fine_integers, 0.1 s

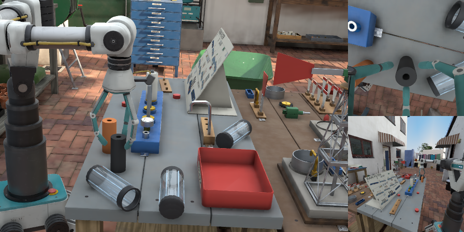R 189 -659 88, 0 0 -100, -64 -77 0, 59, tips 0 -36 199, 31 18 199, -31 18 199. Base. Camera -129 -1680 574, 40 85 -36, 91 -40 6
18853,-65851,8813,-29497,10712,-20,5943,0,-3633,19937,3092,1847,19904,-3088,1848,19902,0,0,0

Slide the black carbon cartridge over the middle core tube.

18863,-65812,6930,-29489,10698,-110,5972,0,-3574,19957,3111,1857,19904,-3111,1863,19904,3,9,2
